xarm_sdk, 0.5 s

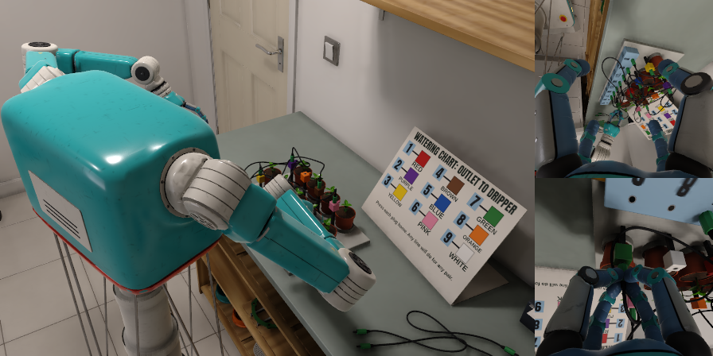R 418 -198 106, 56 -7 -83, 67 63 40, 6, tips 0 -10 121, 8 0 121, 0 10 121, -11 0 121. L 394 254 237, 23 -49 -84, 74 65 -18, 99, tips 0 56 123, 56 0 123, 0 -56 123, -56 0 124. Base. Camera -406 -787 1003, 60 54 -59, 67 -74 0
right.set_servo_cartesian([418.0, -198.0, 106.0, 154.3, 23.4, 122.2])
right.set_gripper_position(43)
right.move_thumb(0.0, -9.6, 121.5)
right.move_index(8.4, 0.0, 120.7)
right.move_middle(0.0, 10.3, 121.4)
right.move_ring(-11.2, 0.0, 121.5)
left.set_servo_cartesian([394.0, 254.0, 236.9, -167.9, 30.6, 137.5])
left.set_gripper_position(668)
left.move_thumb(0.0, 56.4, 123.3)
left.move_index(56.0, 0.0, 123.5)
left.move_middle(0.0, -56.1, 123.4)
left.move_ring(-56.1, 0.0, 123.6)
base.move(0.0, 0.0, 0.0)

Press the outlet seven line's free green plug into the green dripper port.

right.set_servo_cartesian([419.6, -199.4, 109.3, 155.0, 23.0, 122.4])
right.set_gripper_position(0)
right.move_thumb(0.0, -4.3, 118.6)
right.move_index(0.1, 0.0, 116.6)
right.move_middle(0.0, -0.4, 116.4)
right.move_ring(0.4, 0.0, 115.9)
left.set_servo_cartesian([394.9, 253.6, 237.0, -167.9, 30.6, 137.5])
left.set_gripper_position(671)
left.move_thumb(0.0, 56.0, 123.2)
left.move_index(55.9, 0.0, 123.3)
left.move_middle(0.0, -56.0, 123.2)
left.move_ring(-55.8, 0.0, 123.4)
